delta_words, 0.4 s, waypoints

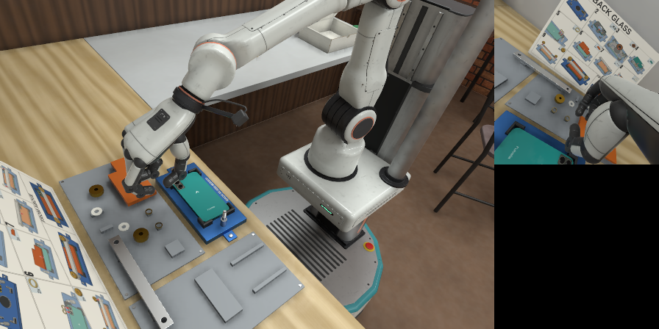R -124 550 503, -3 100 -2, -78 -3 -63, 8, tips 25 45 154, 25 87 156, 9 62 104, -14 57 93, -30 55 84. Base. Camera 616, 8 67 74, 99 -12 0

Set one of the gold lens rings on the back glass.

R left 29 down 35 near 11 tipnear 1 tipleft 1 close 1t500501500i500500501m500500500r499500500l500500501 B500500500
